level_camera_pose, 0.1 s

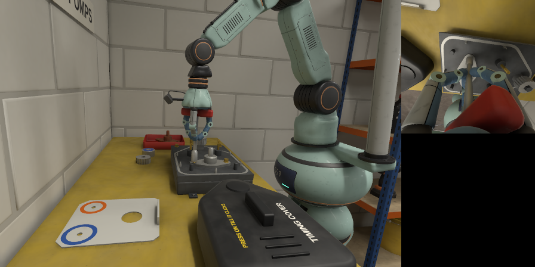R -8 156 693, 0 100 -1, 20 1 98, 5, tips 0 -9 145, 11 6 145, -10 1 144. Base. Camera 1161, 1 21 98, 100 -5 0
R498539423500600499520501598005t500500500i500500500m500500500 B500500500

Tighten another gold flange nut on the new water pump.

R498539424500600500564500577004t501511494i475488482m524503488
